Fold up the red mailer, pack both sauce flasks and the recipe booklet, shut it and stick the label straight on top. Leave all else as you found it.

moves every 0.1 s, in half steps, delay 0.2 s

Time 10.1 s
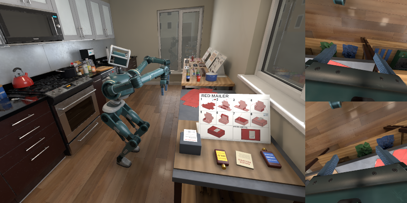C525 R522630563500600501534499594110e467584514 L537630656501600500533500594110e483573709

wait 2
L500500503
L502498509499498498500
L502496516
L503494520498496497500e486500511
L504494525496496495500e480498513
L503494530496494495500e479506519
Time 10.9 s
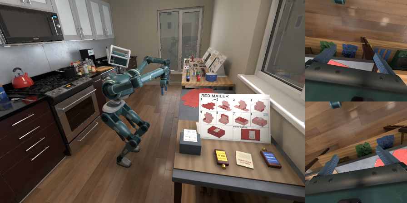C525 R522630563500600501534499594110e467584514 L537629658502600499532500595110e482574710

L502496536496494495500e479510521
L502496539496492495500e476512524
L502498542496492495500e474516525
L500500543495492496500e472520526
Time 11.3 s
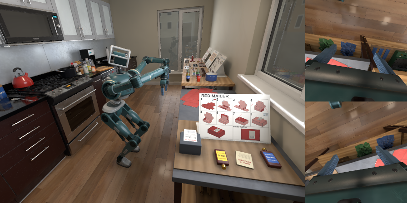C525 R522630563500600501534499594110e467584514 L538628665505600497528502596110e478575714

L500504546494490495500e471526528
L499506544492490496500e472534529
L498510540492492496500e474536528
L498516534489494496500e477538526
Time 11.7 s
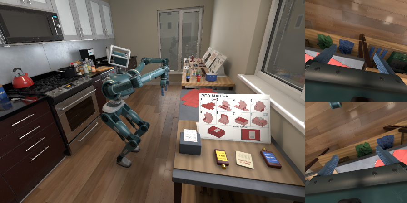C525 R522630563500600501534499594110e467584514 L538628674509599493522505597110e472579720

L498520527489496496500e480542523
L500524520488496497500e487548520
L503526510489498499500e491550517
L504528502489502499500e501552512
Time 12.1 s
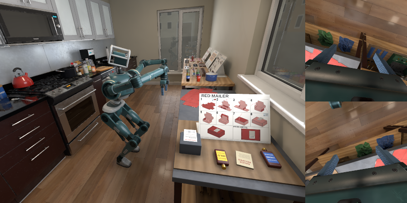C525 R522630563500600501534499594110e467584514 L538631681513598485518513598110e467588726

L505530491489506499500e506552508
L509528478489508496500e511552504
L512526470490510497500e520554500
L514522462492512496500e528548496
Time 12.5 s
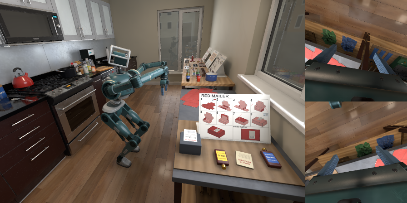C525 R522630563500600501534499594110e467584514 L539637682514596476519521596110e466599729

L515520453492514496500e530544490
Re500502500 L516512445495518494500e535536486
L518506441497520492500e542528483
L520500434498522491500e547524476
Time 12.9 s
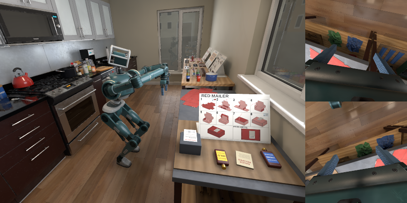C525 R522630563500600501534499594110e467584514 L542642674514594468528527592110e471610727

L517496434501520492500e546516475
L513494442505516494500e545504473
L511492446508512494500e543494474
L509492450512508496500e542488473
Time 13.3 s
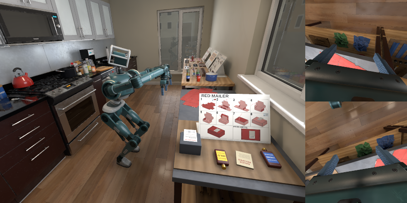C525 R522630563500600501534500594110e467584514 L545643661514593465543526587110e481615723

L507490460515502496500e539486472
L506488465516498495500e535484473
Re499498498 L506486472517498492500e530478474
L506484475517498492500e524474476
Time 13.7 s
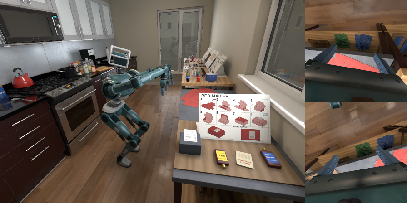C525 R522630563500600501534500594110e467585514 L547641651515595473549517586110e490613716

L505482481517496492500e523474477
L506482485517496492500e522472476
L507482487514496492500e517472479
L505482491514496492500e514476482
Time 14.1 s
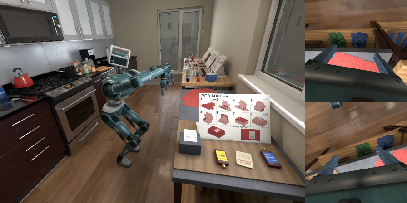C525 R522630563500600501534500594110e467584514 L549638645521597485547503588110e496608711

L505482494511496491500e511476484
L505484496510496493500e509478485
L506488498508498494500e504480492
L503490498506498495500
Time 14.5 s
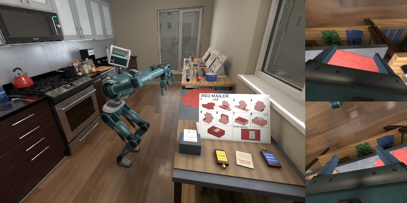C525 R522630563500600501534499594110e467584514 L550634643527596496544492589110e499602707

L502492499505498496500
hold
hold
hold
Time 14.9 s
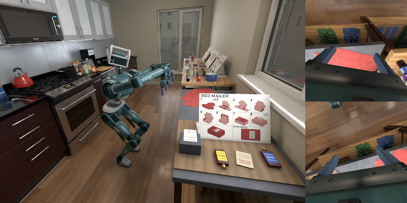C525 R522630563500600501534500594110e467584514 L551632643531595501542485590110e500599705

hold
R499500506503502500500
R497500515507504500500
R495500526511506501500e498498501
R494500538517508502500e500496503
R491498547521510504500e500496503
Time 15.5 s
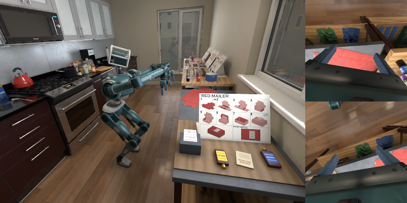C525 R521630565500600503535497594110e467585513 L551632643531595501542485590110e500599705

R488496557525514506500e501500502
R484492565529518508500e501498502
R480488576534520512500e497496500
R478482583538524514500e500500500
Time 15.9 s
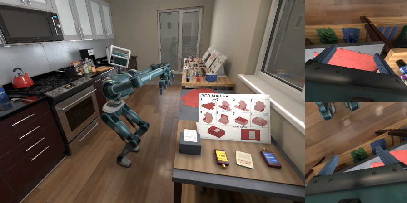C525 R520630574497598518543485589110e467584514 L551631643531595501542485590110e500599705

R477472588542528518500e501498502
R475464592544532524500e500496503
R475454595546536530500e500496503
R476446594546538537500e500498503
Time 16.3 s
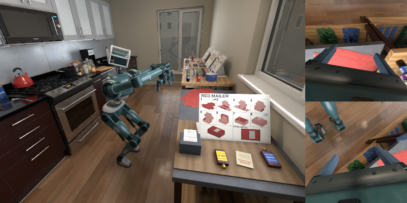C525 R515626592493589544560468573110e467583514 L551632643531595501542485590110e500599705

R478434593550542545500e501500502
R484428588550544552500e500496503
R493422579549546561500e500498503
R501418570548548569500e501500502
